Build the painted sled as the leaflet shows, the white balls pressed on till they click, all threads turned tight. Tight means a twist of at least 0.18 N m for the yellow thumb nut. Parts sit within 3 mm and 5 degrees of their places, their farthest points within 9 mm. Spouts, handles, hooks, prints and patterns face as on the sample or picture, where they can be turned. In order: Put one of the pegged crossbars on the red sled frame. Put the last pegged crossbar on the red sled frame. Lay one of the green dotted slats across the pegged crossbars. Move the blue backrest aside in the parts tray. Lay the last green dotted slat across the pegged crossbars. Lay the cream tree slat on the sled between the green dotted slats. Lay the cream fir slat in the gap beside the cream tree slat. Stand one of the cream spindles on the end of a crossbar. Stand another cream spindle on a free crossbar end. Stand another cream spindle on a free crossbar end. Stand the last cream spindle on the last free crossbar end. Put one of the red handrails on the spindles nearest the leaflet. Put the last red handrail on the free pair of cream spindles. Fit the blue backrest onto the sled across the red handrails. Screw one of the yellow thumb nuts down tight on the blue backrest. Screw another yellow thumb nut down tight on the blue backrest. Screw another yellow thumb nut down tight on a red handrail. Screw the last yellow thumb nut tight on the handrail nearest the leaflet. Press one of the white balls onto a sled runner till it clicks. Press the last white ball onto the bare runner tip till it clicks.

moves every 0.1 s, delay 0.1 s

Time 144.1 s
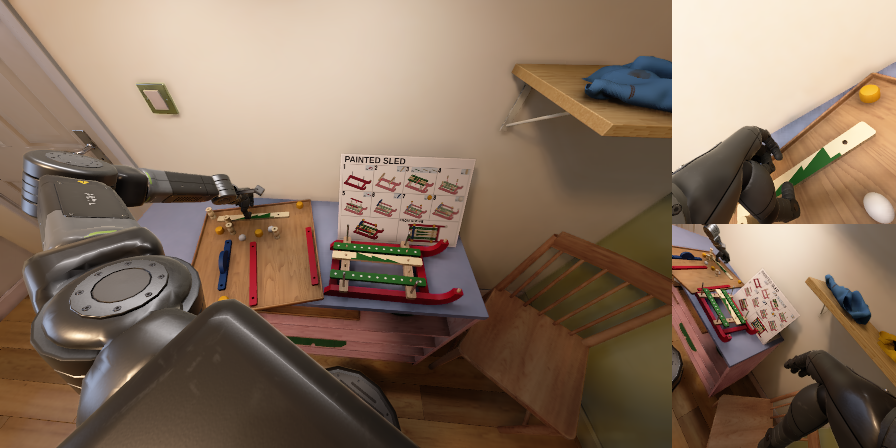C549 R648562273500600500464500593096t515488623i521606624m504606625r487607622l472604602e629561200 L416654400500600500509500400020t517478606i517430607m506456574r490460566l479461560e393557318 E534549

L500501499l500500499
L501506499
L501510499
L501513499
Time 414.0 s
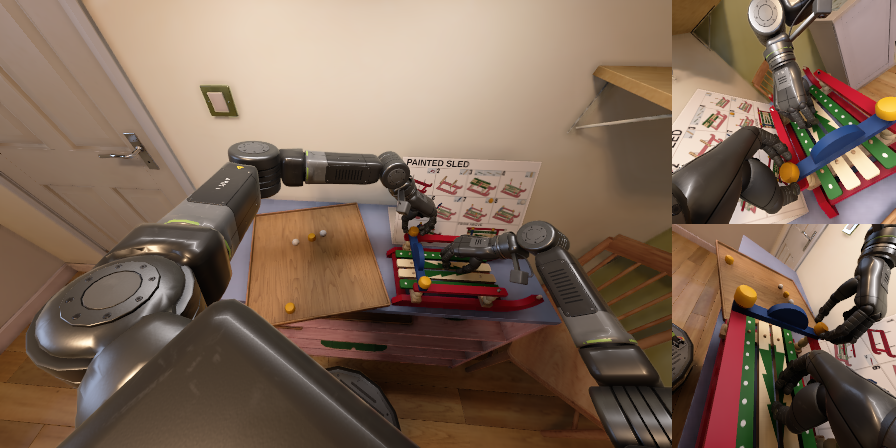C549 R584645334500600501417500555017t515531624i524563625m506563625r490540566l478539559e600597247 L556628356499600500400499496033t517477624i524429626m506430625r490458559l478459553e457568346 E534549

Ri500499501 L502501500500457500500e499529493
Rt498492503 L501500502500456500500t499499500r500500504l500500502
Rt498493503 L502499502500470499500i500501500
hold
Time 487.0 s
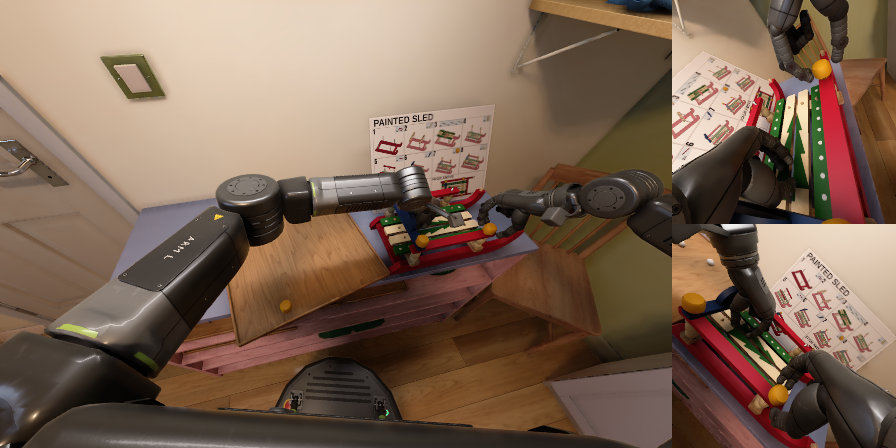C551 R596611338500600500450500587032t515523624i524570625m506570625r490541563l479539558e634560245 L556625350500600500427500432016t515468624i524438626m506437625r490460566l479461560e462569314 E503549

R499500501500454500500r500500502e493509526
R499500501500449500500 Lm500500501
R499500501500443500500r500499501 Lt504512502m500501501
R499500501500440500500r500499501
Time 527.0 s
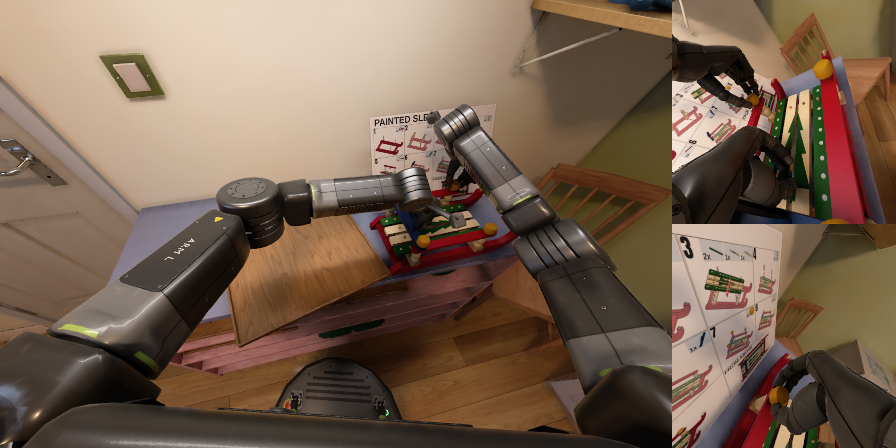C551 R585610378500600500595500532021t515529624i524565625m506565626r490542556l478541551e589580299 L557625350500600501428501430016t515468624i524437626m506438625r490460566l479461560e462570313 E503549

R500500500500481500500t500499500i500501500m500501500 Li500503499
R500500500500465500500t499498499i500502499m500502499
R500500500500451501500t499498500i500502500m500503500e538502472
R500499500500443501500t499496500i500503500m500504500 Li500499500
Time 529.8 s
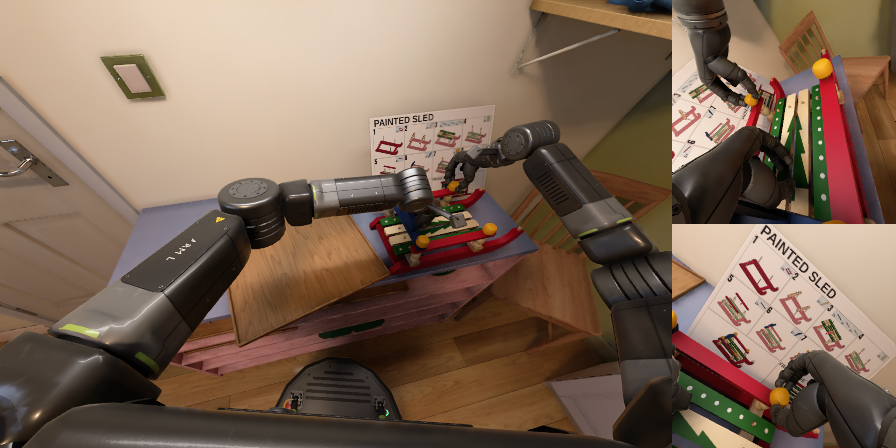C551 R585610378500600499487501599022t516528624i524564625m506565625r490541565l479539558e611578282 L556625350499600500428499430015t514468624i524438625m506438625r490460566l479461560e463570313 E503549

R500500500500555500500t501517495i498490497m499488496r500500497l501500498 Lt504510503
R500500500500557500500l500500498
R500500500499559500500r500500497l500500498 Lm501498502
R500500500499559500500r500500497l500500498
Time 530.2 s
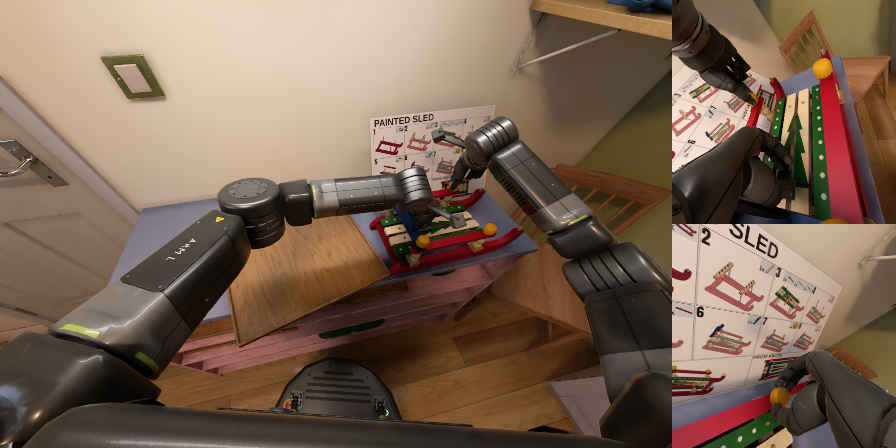C551 R585610379499600500561500579020t515529624i524564625m506565626r490541561l479540556e605580288 L556625349499600500428499430015t515467624i524438625m506438625r490460566l479461560e463570313 E503549

R500500499499553499500
R499499499499533499500r500501497l500501498 Lt503511502m500498501
Lm500497501
R499500498500502500500
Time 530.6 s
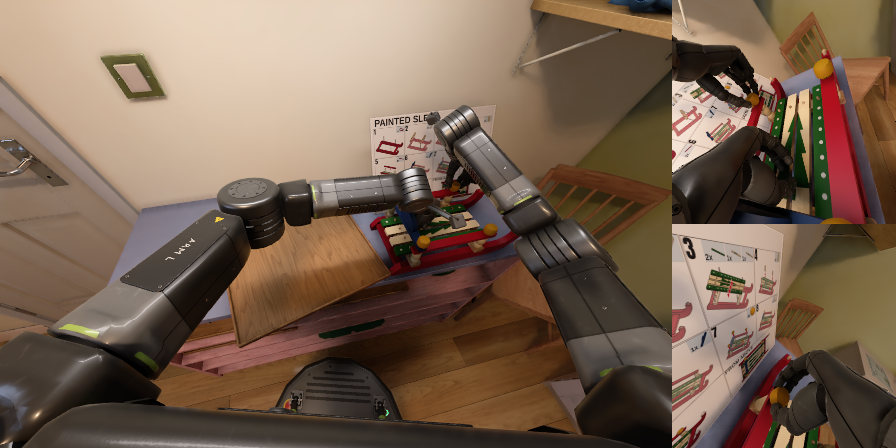C551 R586610378500600500595500530020t516529624i524564625m505565626r490541558l478540553e590580298 L557625349500600500428500430015t515468624i524438625m507438626r490460566l479461560e463570312 E503549

Rr500501498l500501498 L497516497t502511502
Lm500497501
R499499500500500500500
L496516497
Lm499497501
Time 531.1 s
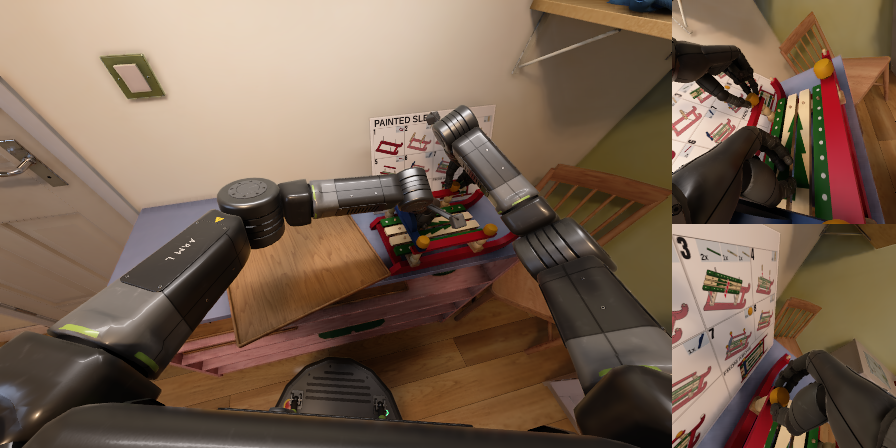C551 R585610378501600501596499529020t516529624i524563625m505565626r490542556l478541551e589580299 L556625349500600500428500430016t515468624i524438625m507438625r490460566l479461560e463570313 E503549

Lt502511502
hold
R499499500500500500500 Lm500497501
hold
Rt500517495r499501500
Lm501497501
R499499499t500511497i499494498m500493497r500501500
R499500499499497501500t500503500i500499500m500498500r501500500
R499500499499493501500t500499500i500501500m500501500r501499500
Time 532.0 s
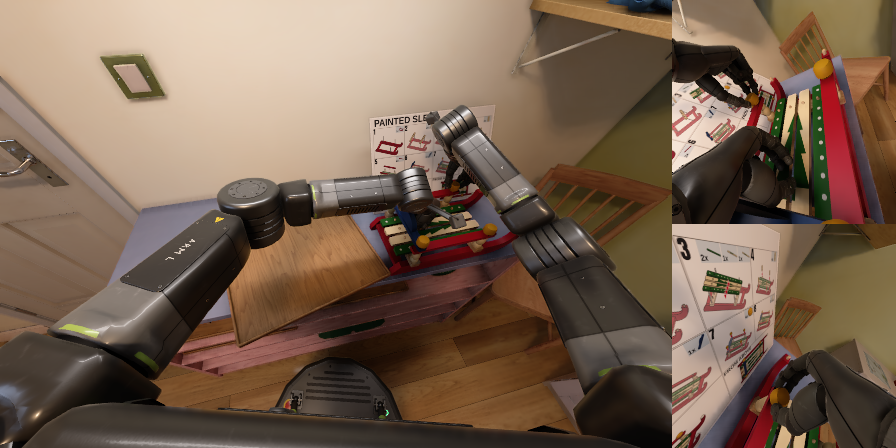C551 R585610379501600501596499529020t515529624i524563625m505565626r490543556l478541551e589580299 L556625349499600500428500430016t515468624i524438625m506437625r490460566l479461560e463570313 E503549

R499500499499487501500t500498500i500501500m500501500r500499500 Lt502512502m500498501
R499500499500478500500t500498500i500502500m500502500
R499500500500462500500t499498500i500502500m500502500 Li500500501
R499500500500449500500t500497500i500503500m500503500
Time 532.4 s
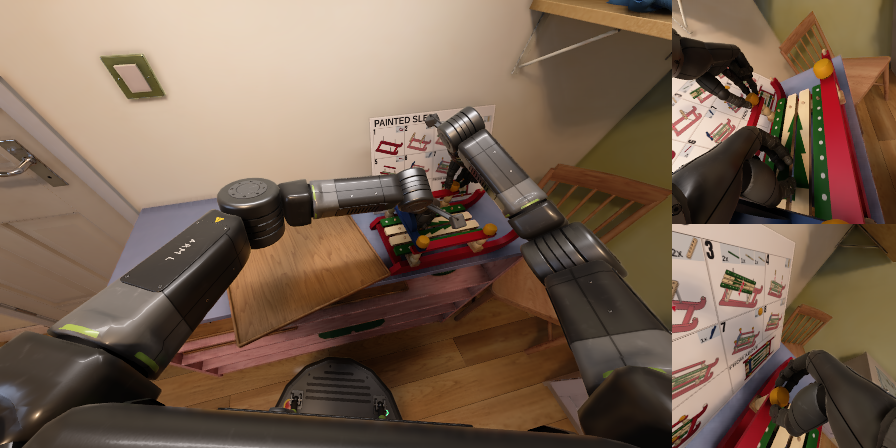C551 R585610378500600499589501546025t516526624i524566626m505567626r490542556l478541551e593581296 L556625349499600500428500430016t515468624i524438625m506437625r490460566l479461560e463570313 E503549

R500499499500443501500t500498500m500503500e539498469
R500498499501442501500t500499500i500503500r500499502l500499501 Lt502511502m500499501
R500498500501445501500t499499500m501501499r500499506l501498505 Lm500499500
R499498501501448501500r500499505l500499504e515491488
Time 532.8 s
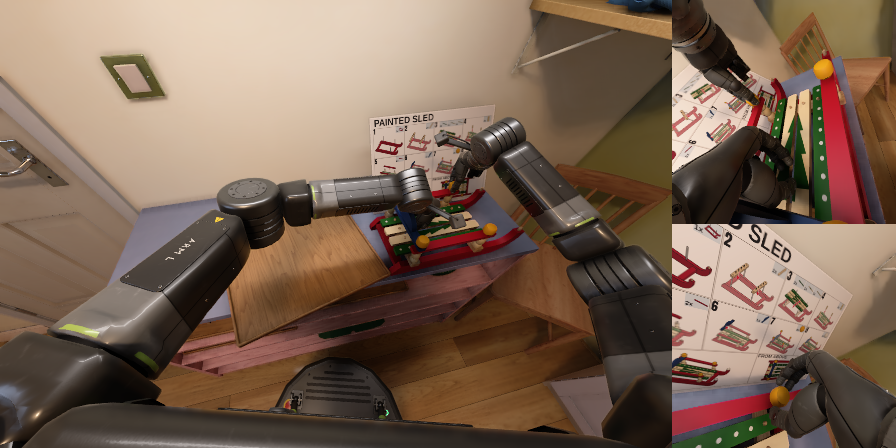C551 R585611378500600498531501595031t516524624i524569626m505570626r490541556l478541551e608581285 L556625350500600501428500430016t515469624i523439626m506437626r490460566l479461560e462570313 E503549

R499499501501451501500l500499503 Li501498500
R500498501501452501500r500500502l500500502 Lm500501500
R499499501501451501500r500500502 Lt502510502
R499499501500450500500l501500502
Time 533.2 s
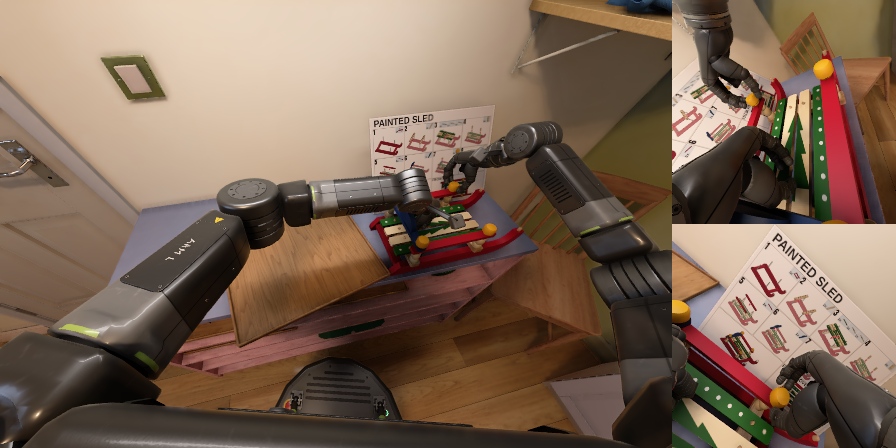C551 R585611378500600499460501592032t515523624i524570626m506570625r490540562l478539555e610578283 L556626350500600501428500430017t515469624i524438625m506436625r490460566l479461560e462570313 E503549

R499499501501455500500r500500502 Lm500501500
R498498500501473500500r500500502l500500502
Rr500500502l500500502
Rr500500502 Lm500501500
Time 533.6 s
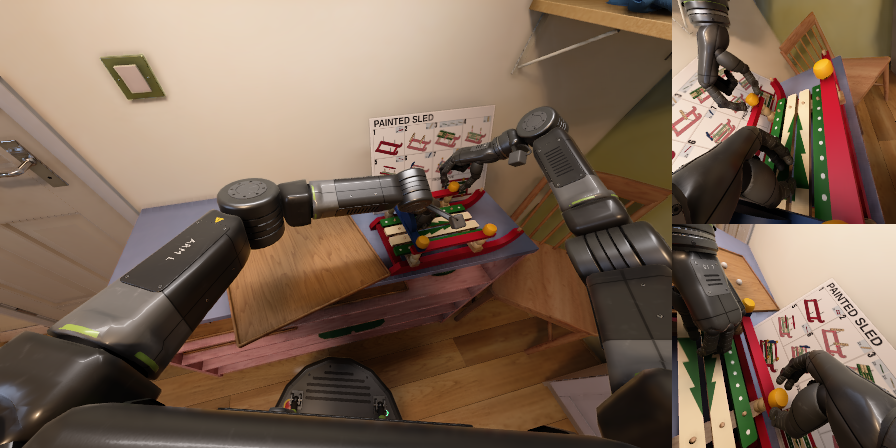C551 R585611379500600500416500555032t515523624i524570626m506570625r490540564l479539558e602573293 L556626349500600500428500430016t515468624i524438625m506437625r490460566l479461560e462570313 E503549

hold
R500500500i499498500
R500500500500501500500t500504500i499494500m500496500
R500500500500503500500 Li499500500
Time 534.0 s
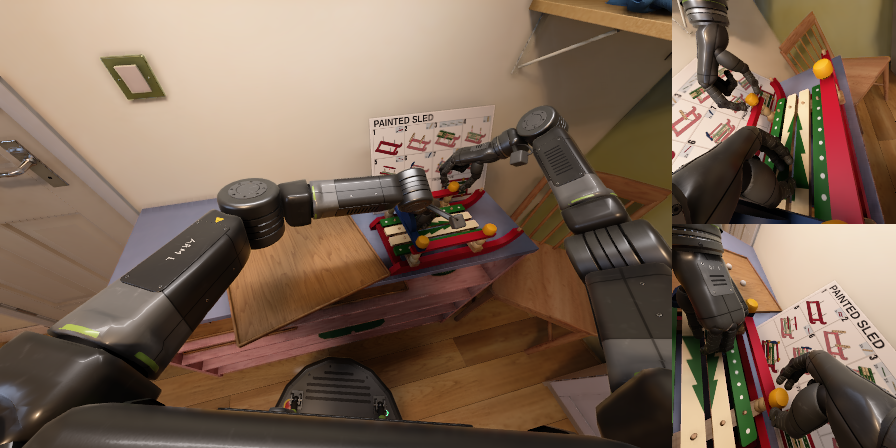C551 R585611378500600500416500554032t515523624i524570626m506570625r490540566l478539559e602573293 L556626350499600500428500430016t514468624i524437626m506438625r490460566l479461560e462570313 E503549

R499499500500508500500t500504500i500494500m500496500
R499499500500515500500t500499500i500494500m500496500
R499499500500527500500i500496500m500496500
R499500500500539500500i500500499m500496500 Lt503510502i500501500m500499500
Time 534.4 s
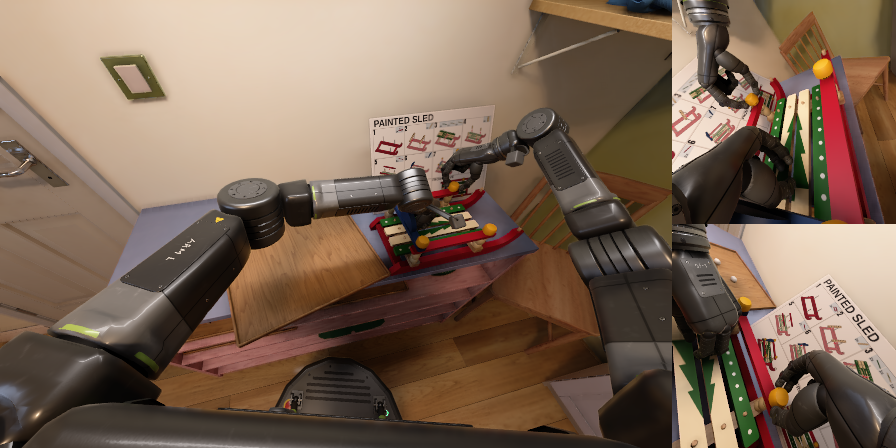C551 R585611379500600500423500563025t514525624i524564626m506566625r490540566l478539559e605575290 L556626349499600500428500430016t514468624i524437626m506438625r490460566l479461560e462570313 E503549

R500500499500546500500m500496500
R500500499500548500500t501503500i500496499m500499500
R499500500500549500500t501511498i499491499m500496498r500500498l501500499
R499500500499552500500t502518495i498488497m499492496r500500497l501500497
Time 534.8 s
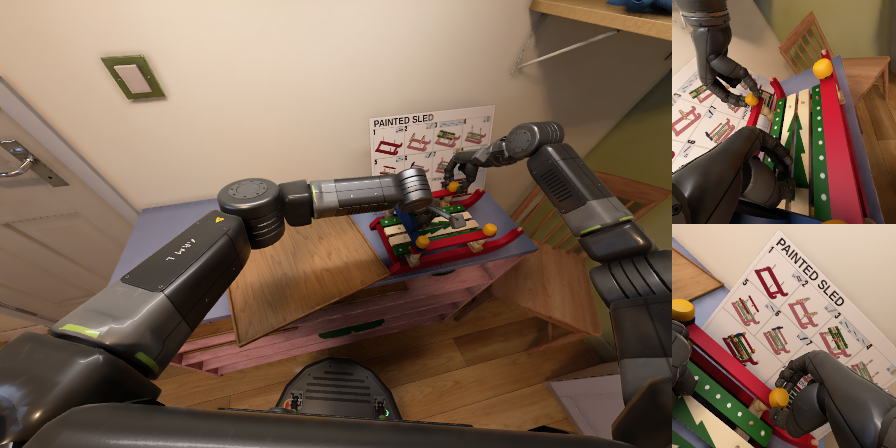C551 R585611379500600500473500596025t515524624i524564625m506564626r490540566l478539559e611578282 L556626349499600500428499430015t514468624i524438626m506438625r490460566l479461560e462570313 E503549

R499500500499555500500t502520494i498488496m499490495
R499500500500557500500i498487496m499489496r500500497
R499500499500558500500r500500497l500500498
R499500499499559500500l500500498 Lm501499501
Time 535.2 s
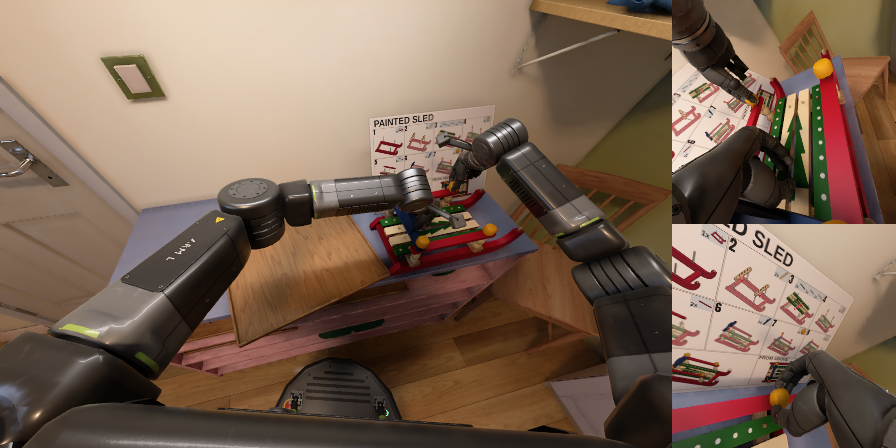C551 R585611379500600500546500589020t514527624i524561626m506564625r490540563l479539556e606580287 L556626349499600500428499430015t514468624i524438625m506438625r490460566l479461560e462570313 E503549

R499500499498558500500r500500497l500501498
R498500499498541499500
R498500498499518499500t503519495m500490496r500500497l500501498 Li500499500m500499501
R498500498499504500500
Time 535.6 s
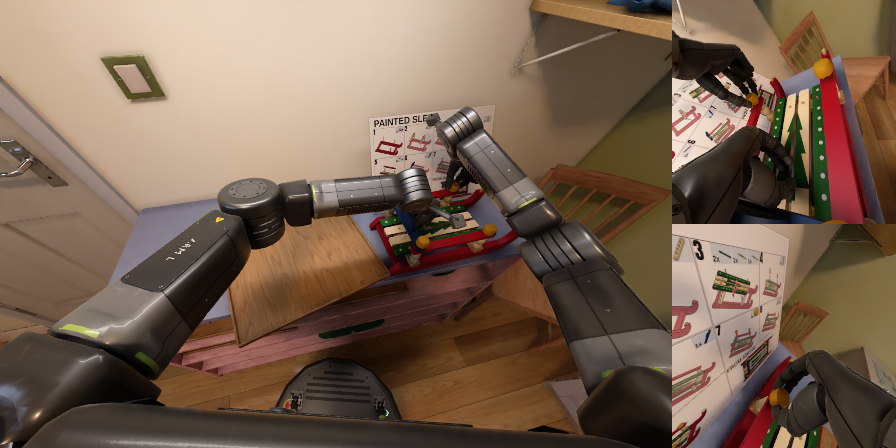C551 R586611379500600501594500533020t514527624i525561626m506563625r491540560l479540554e590580298 L556626349499600500428499430015t515468624i524438625m507438625r490460566l479461560e463570313 E503549

hold
Rr499501498l500501498 Lm500498501
R499499500500500500500
hold
Rr500502499
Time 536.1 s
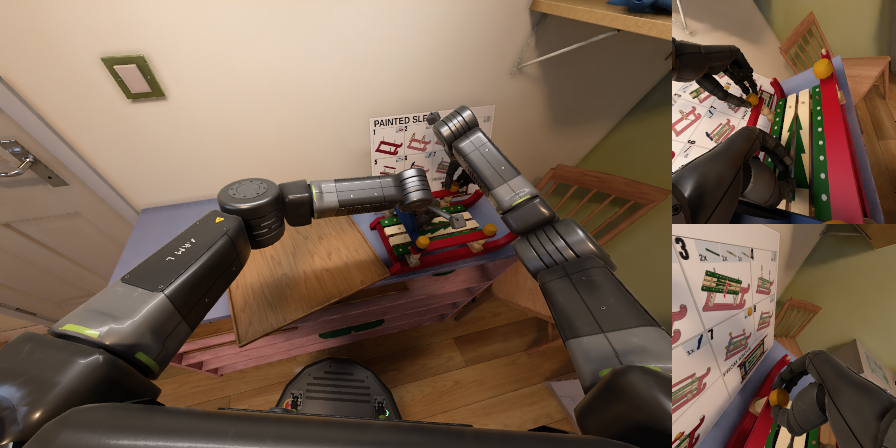C551 R586610379500600501596499529020t514527624i525561626m506563625r490541557l478541551e589580299 L556626349499600500428500430015t515468624i524438625m507438625r490460566l479461560e463570313 E503549

Lm499498501
Rt503514496i498492497m500493497r500501500 Li500499500
R498500499499498500500t501504499i499498499m500498499r500499500 Lm499497501
R497500499499494501500t500499500i500501500m500501500
R497500499499488501500t500498500i500501500m500501500r500499500 Lm500497501
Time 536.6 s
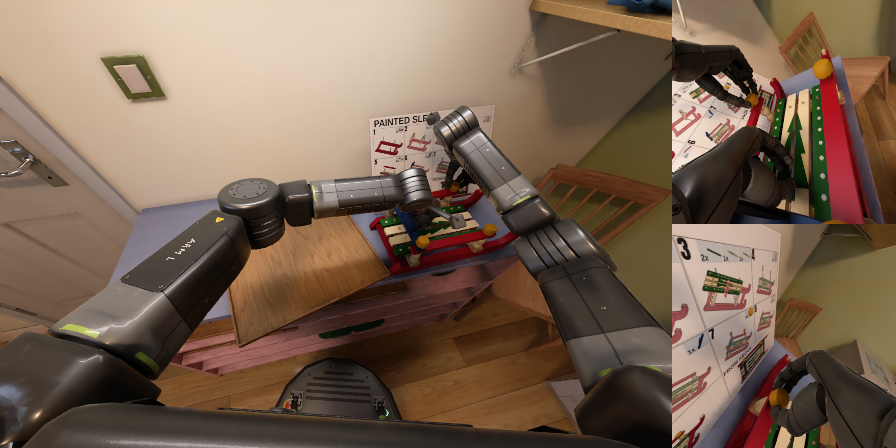C551 R586610379500600500595500531022t514526624i525562626m506564626r490542556l478542551e589580299 L556626349499600500428500430016t514468624i524438625m506438625r490460566l479461560e463570313 E503549

R498500499499479500500t500498500i500501500m500501500 Lt504510502
R498501499500463500500t500497500i500501500m500502500
R499501499500450500500t500495500i500506499m500505499r500499502l500499501 Lm501497501
R500499499500443501500t500497500i499509499m500505499r500499506l500499504e539499469
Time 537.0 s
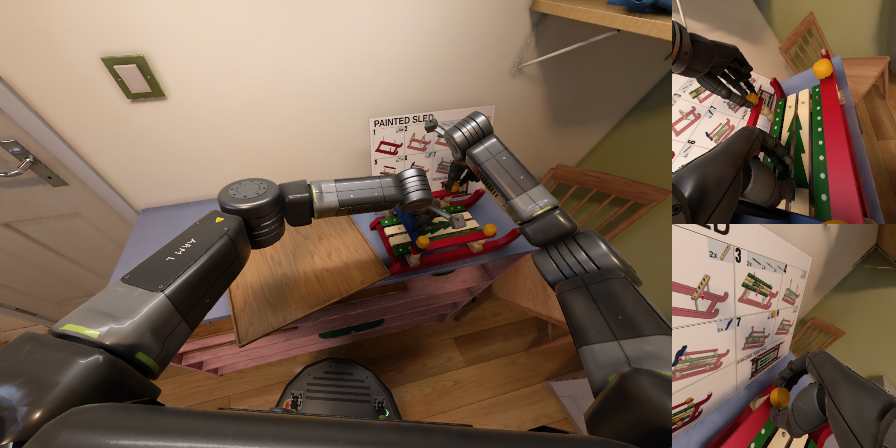C551 R585611379500600499575500566027t514524624i525565626m506567626r490541556l478542551e596581294 L556626349499600500428499430016t514468624i524438625m506438625r490460566l479461560e463570313 E503549

R499498500500443501500t501500500r500500505l500499503
R500498500501445501500i499503500m500501500r500500503l501499505
R499499501501447501500i500499500r500500502l500500503e517490487
R500499501501451501500i500498500r500500502l500500503 Lt504510503
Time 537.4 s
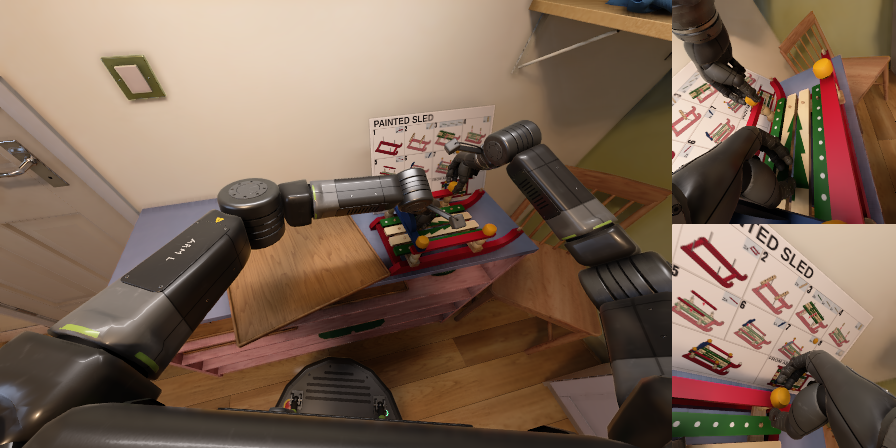C551 R585611378500600499504501600034t515523624i524572625m506571625r490540561l478540556e609580284 L556626350499600500428499430016t515468624i524438625m506437625r490460566l479461560e462570313 E503549

R500498501501452500500r500500502l500500502 Lm501498502
R500499501500452500500r500500502
R500499501500450500500r500500502
R500499501500454501500r500500502l500500501 Lt503511502m500499501
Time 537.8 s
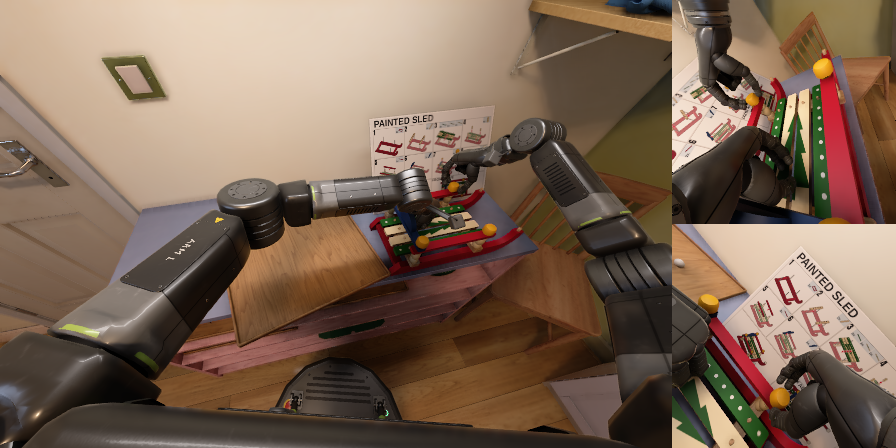C551 R585611379501600499439501579033t515523624i524571625m506571625r490540564l478540558e609577285 L556626350500600501428500430015t515467625i524437625m507437626r490460566l479461560e462570313 E503549

R499499500501471501500r500500502
Lt502511502
R500500499500498499500l501499501 Lt502511502m499498501
hold
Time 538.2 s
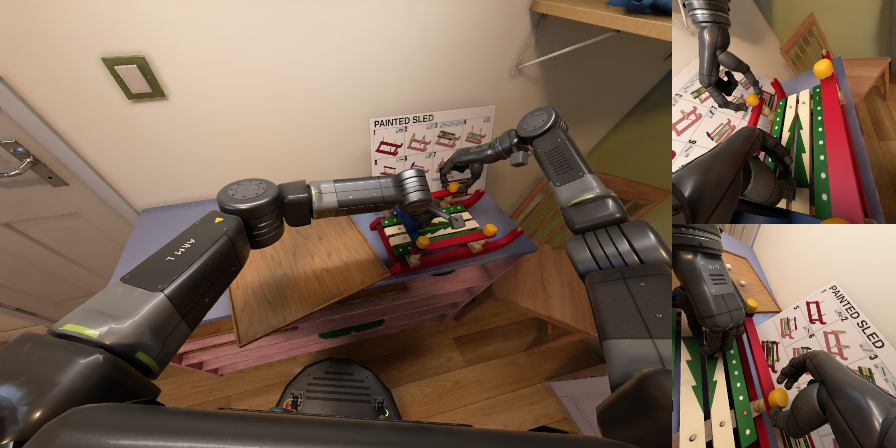C551 R585611379500600500416500554033t515523624i524571625m506571625r490540566l478540559e603573293 L556626350500600500428500430016t515468625i524437625m507438626r490460566l479461560e462570313 E503549

hold
R499499501500501500500t500504500i500495500m500496500 Lm500499500
R499499501500503500500 Lt503512501
R500500500500508500500t500504500i500495500m500496500
R500500500500514500500t500499500i500495500m500496500
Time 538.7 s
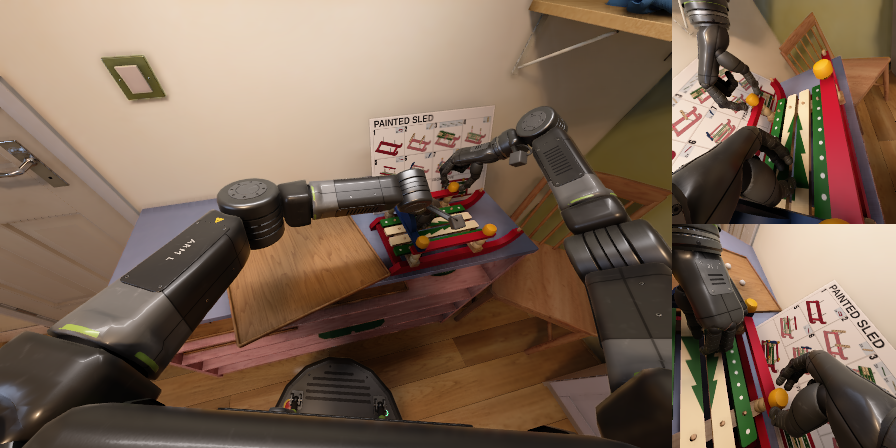C551 R585611379500600500417501555028t515524624i524567625m506568625r490540566l479539560e603573293 L556626350500600500428500430016t515468624i524437625m506437626r490460566l479461560e462571313 E503549

R500500500500525500500i500495500m500496500
R498499500500538500500i500499500m500496500 Lt503510502m500498501
R499499499500546500500m500495500
R499499499500548500500t500502500i499498500m500499500
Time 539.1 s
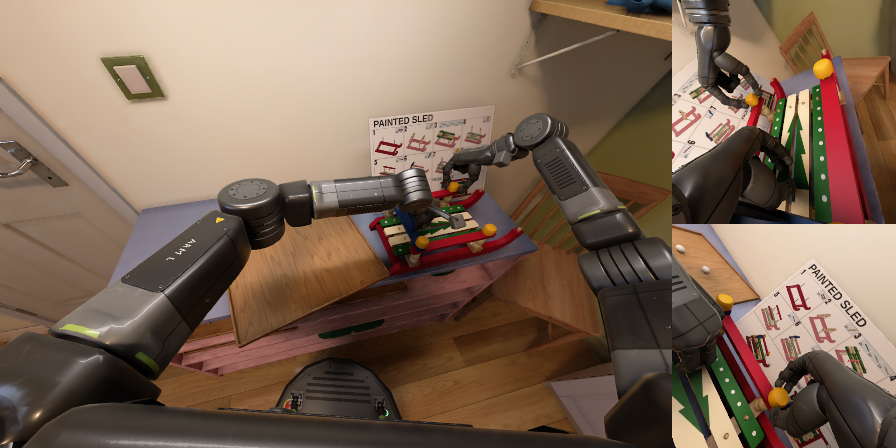C551 R585611379501600499441501581025t515523624i524563626m506564625r490540566l479539560e608577286 L556626350499600500428500430016t514469624i523438625m506438625r490460566l479461560e462570313 E503549

R499499499500549500500t501510498i499494498m500496498r500500499l500500499 Lt503509502m500497501
R499500499500551500500t501517496i498490497m499493496r500500497l500500497 Li501499501
R499500500500554500500t502520494i498489496m499490495l501500497
R499500500500556500500t502518495r500500497
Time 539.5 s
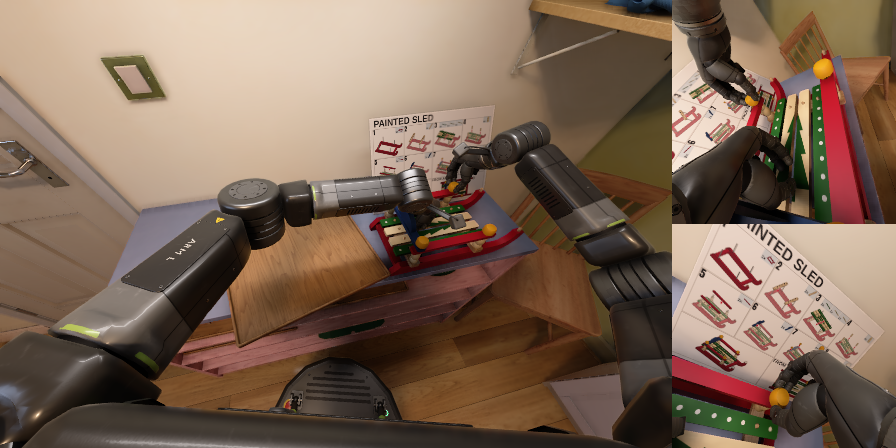C551 R585611378500600499507501600022t515527624i524563625m507564625r490540565l479539559e610579283 L556626350499600500428500430016t514469624i523438625m506438625r490460566l479461560e462570313 E503549

R499499500499559500500i498489497m500490496r500500497l501501497 L495516498t503508502
R499499500499560500500
R499499500499558500500r500500497 Li500499500
R498499499499542499500r500500497l500500498
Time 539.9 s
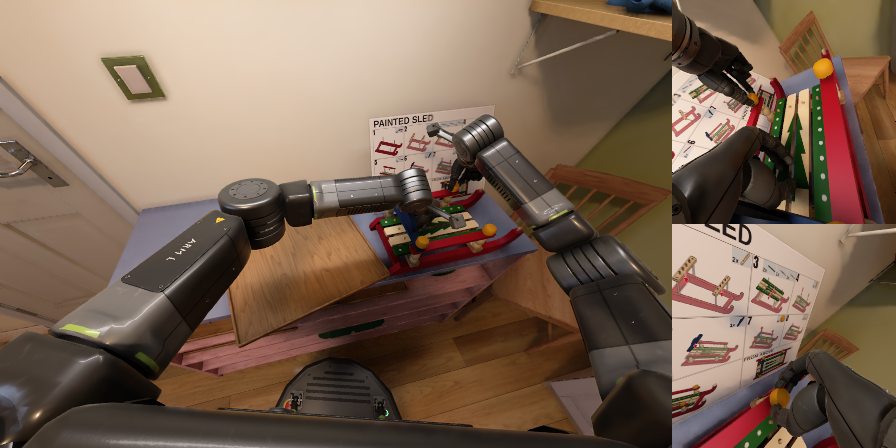C551 R585611379499600500578501563021t515527624i523562625m506564625r490540561l479540555e598581293 L556626350499600500428499430017t515469624i524438626m506437625r490460566l479461560e462570313 E503549

R498499499499520499500 Li499499500
Ri499489496r500501497l500500498 Lt503508503m501499502
hold
hold
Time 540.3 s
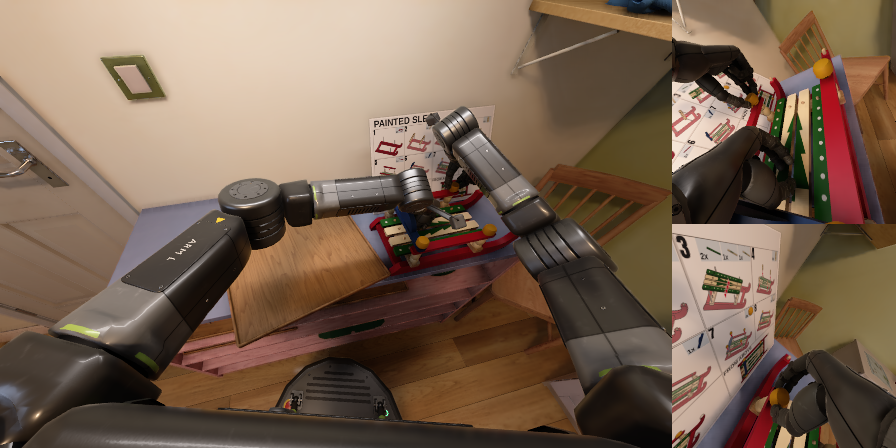C551 R585611379500600501595500530021t515527624i524562626m506564625r491540558l479540553e589580299 L556626349499600500428499430017t514469624i524438626m506437625r490460566l479461560e463570313 E503549

R498500499499498501500t501512497i498493498m499493498 Lt503508502
R498500499499495501500t500503500i499499500m500498500r500500501
R498500499499489501500t500499500i500501500m500501500 Li500501500
R498500500499481501500t500498500i500501500e517501490
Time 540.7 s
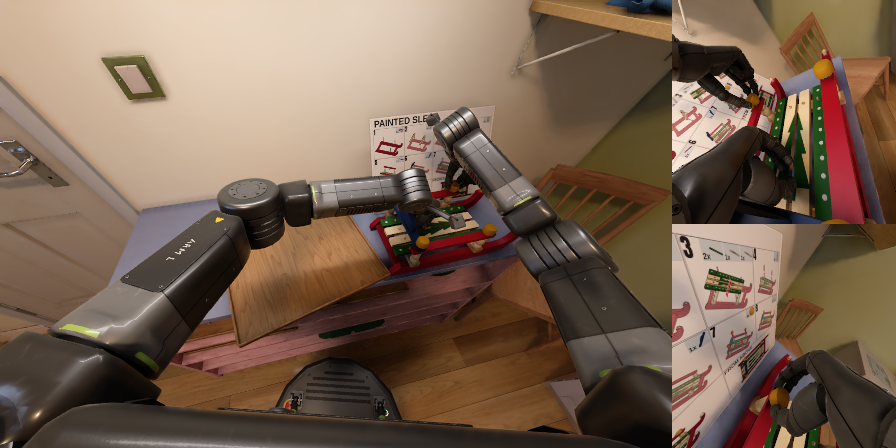C551 R586611379500600501595500533022t515527624i524563626m506564626r491541557l479540552e590580298 L556626350500600500428500430016t515468625i523437626m507438626r490460566l479461560e462570313 E503549

R498500500499465500500t499498499i500501499m500502499
R499500500500450500500t499497500i500502500m500502500 Lm500498501
R499500500500443501500i500503500m500504500 Lm499498500
R499499500500443501500t500499500e533495473
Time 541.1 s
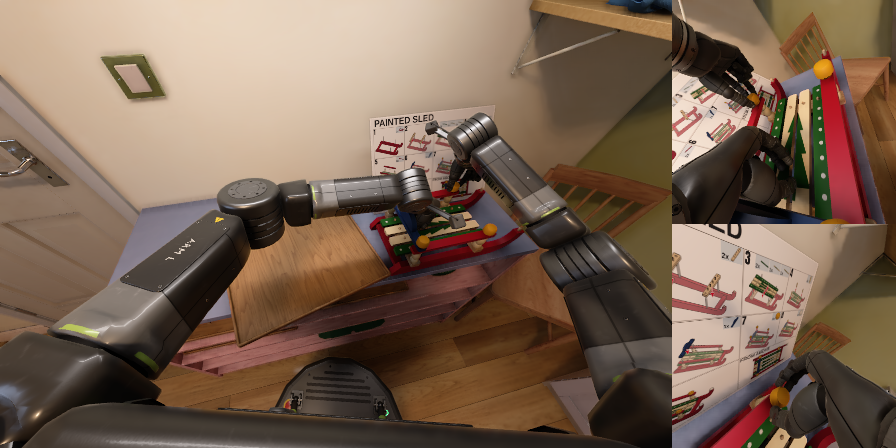C551 R585611379500600499569500572027t515525624i524565625m506567625r491541558l479540552e601581291 L556625350500600501428500430016t515468625i523438626m507437626r490460566l479461560e463570313 E503549

R499499500500445500500i500503500r500499501l500500501 Lt502509502m499499500
R500499500500448500500i500503500r500500502l500498502e517490486
R500499501500450501500r500500502l500499505
R501499502500452502500t500500501r499501504 Li501500500
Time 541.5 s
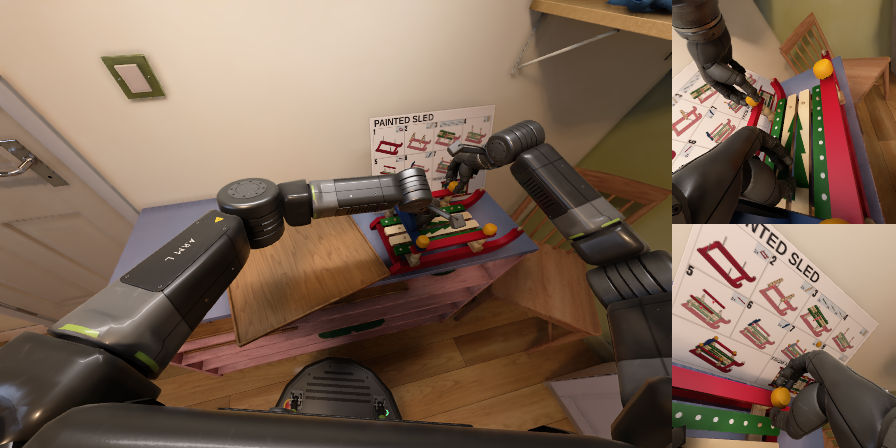C551 R585611378501600499497501600031t515524624i524569626m506570625r491540559l479540553e611578283 L556625350500600500428500430016t515468625i523438626m506436626r490460566l479461560e462570313 E503549

R500500502500452501500t500499501r499500504l500500503 Lt502510502m501500500
R499499502501452501500r499500504l500500502 Lt502510501
R499500501501453500500r500500502l500500502 Lm501501500
R499499500501468500500r500500502
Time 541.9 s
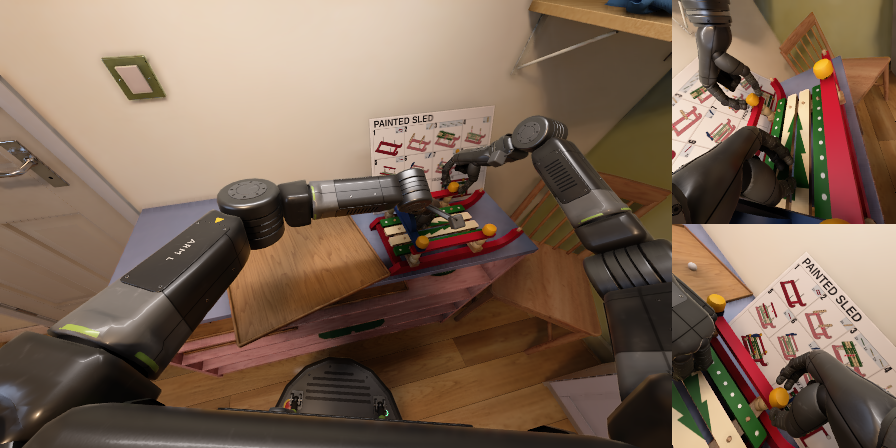C551 R585611379500600499434501575032t515523625i524570626m506570625r490541563l479539557e608575288 L556626350500600500428500430016t515468624i524438626m506437625r490460566l479461560e462571313 E503549

Rr500500502 Lt502510502i499500500
Lt502509502
hold
hold
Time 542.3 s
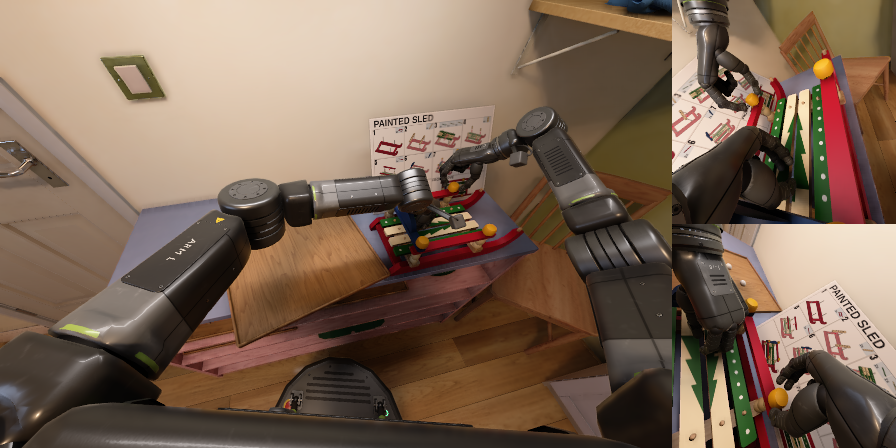C551 R585611379500600500416500554032t515523625i524570626m506570625r490541566l478539559e602573293 L556626350499600500428500430016t514469624i524438626m507438625r490460566l479461560e462570313 E503549

R499500500500501500500t500506500i499494500m500495500 Lt503508502i500499500m500499500
R499500500500504500500
R500500500500510500500t500506500i500494500m500495500
R499499500500518500500t500500499i500494500m500495500 L495516498m499499501
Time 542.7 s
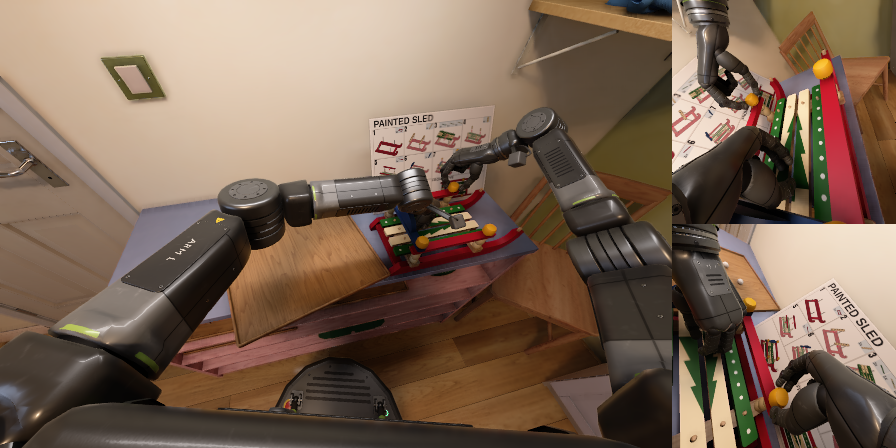C551 R585611379500600500418500557025t515526625i523565626m506566625r490541566l478539559e603573292 L556626350499600500428499430016t514469624i524438625m507438625r490460566l479461560e462570313 E503549

R499500500500531500500i500498500m500495500
R499500500499542500500m500494499
R500500499500547500500t502509499i499496499m500498499
R499500500500549500500t502517496i499492497m500495497r500500497l501501498
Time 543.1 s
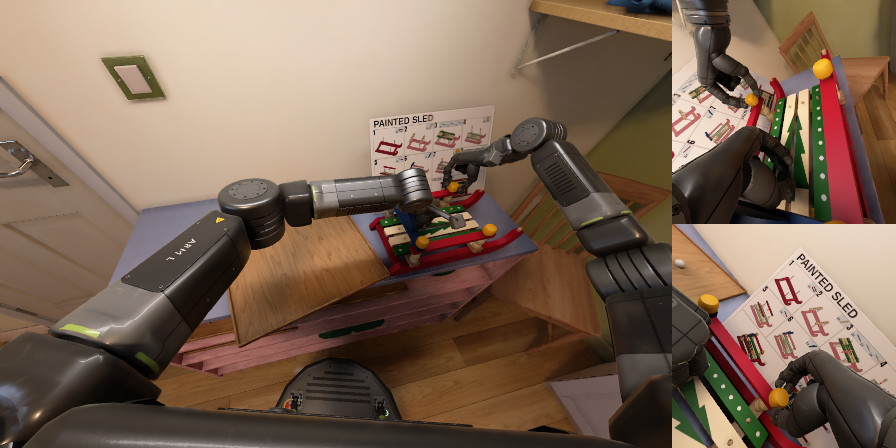C551 R585611379500600499453501589024t514524624i524564626m506563626r490541566l478539559e609577285 L556626349499600500428499430016t514469624i524438625m506438625r490460566l479461560e462570313 E503549

R499500500500550500500t503523494i498489496m499492496
R499500500500552500500i498488496m499490495r500500497l501501497
R499500500500555500500r500500497 Lt504508502m501499501
R499499500499558500500l500500498
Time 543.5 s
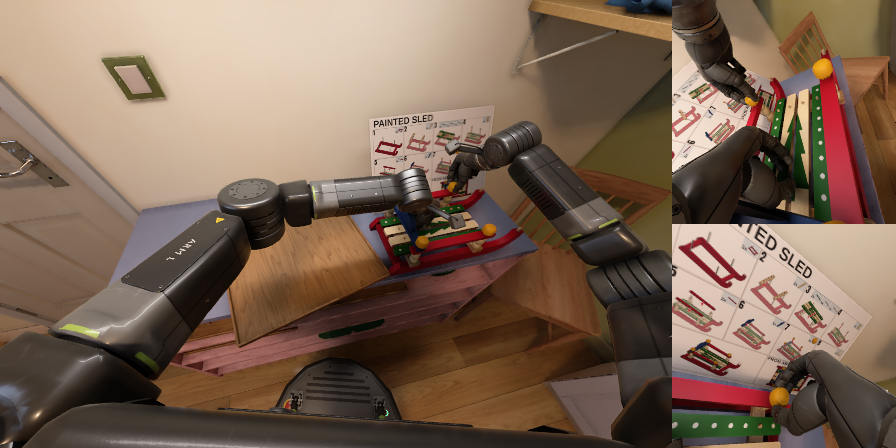C551 R585611379500600500524500597021t514528624i524563626m506563625r490541563l479540556e610579283 L556626350499600500428499430016t514468624i524438625m506438625r490460566l479461560e462570313 E503549

R499499500499559500500r500500497l500500498
R498499500499559500500
R498499500499553499500r500501497l500501498e459493531
R498499500499534499500
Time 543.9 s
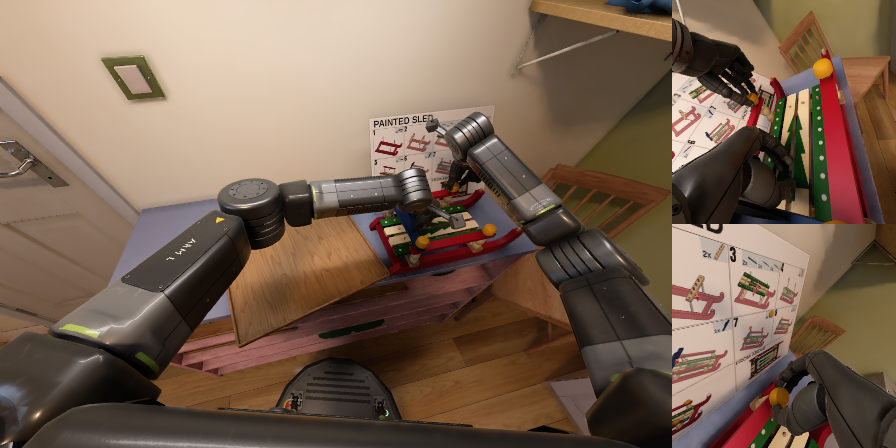C551 R585611379499600500587501548020t514528624i524563626m506563625r490541560l479540554e597580294 L556626350499600500428499430016t515468624i524438625m506438625r490460566l479461560e462570313 E503549

hold
Rm500490496r500501498l500501498 Lt504507502
Lt504507503
hold
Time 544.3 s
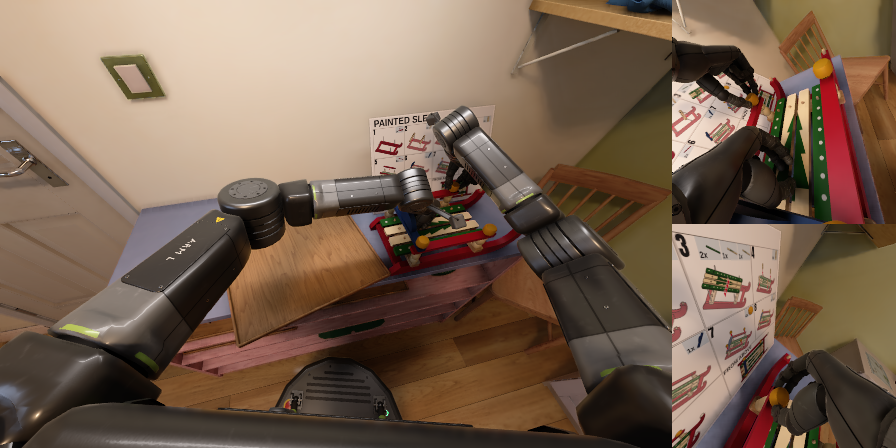C551 R585611379500600500595500530020t514528624i524563626m506563625r490542558l478541552e590578299 L556626350499600500428499430016t515468624i524438625m506438625r490460566l479461560e463570313 E503549

Rr500501499
Rt502514496i499491497m500493497 Lm500499501
R498500500500498500500t501504499i500497499m500498499 Lt503509502
R498500500500495500500t500499500i500501500m500501500r500499500
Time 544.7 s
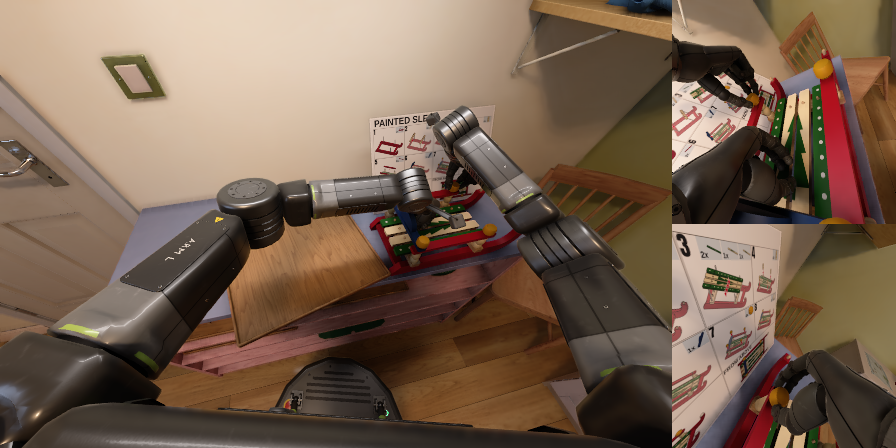C551 R586611379500600500595500530021t514528624i524563626m506564625r490543556l478542551e590578299 L556625350500600500428500430015t515467625i524437625m507437626r490460566l479461560e462570313 E503549

R498500500499488500500t500498500i499501500m500501500
R499500500499479501500t500498500i499501500m500501500 Lt503510501m499499500
R499500501500463501500t500497500i500502500m500501500
R499500501500450501500t500496500i500506499m500505499r500499502l500499501 Lt502510501
